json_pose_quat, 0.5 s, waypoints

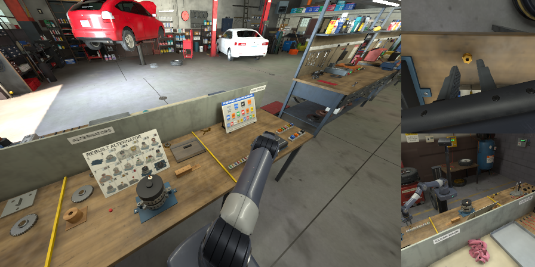R 359 -586 43, -1 0 -100, -32 95 0, 31. Base. Camera 15 108 821, 67 -39 -63, -50 -87 0
{"arm": {"position": [0.359, -0.586, 0.043], "rotation": [0.003, 0.160, -0.987, 0.000], "gripper": 0.031}, "base": [0.000, 0.000, 0.000]}

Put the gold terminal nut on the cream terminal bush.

{"arm": {"position": [0.354, -0.587, 0.016], "rotation": [0.000, 0.160, -0.987, 0.000]}}
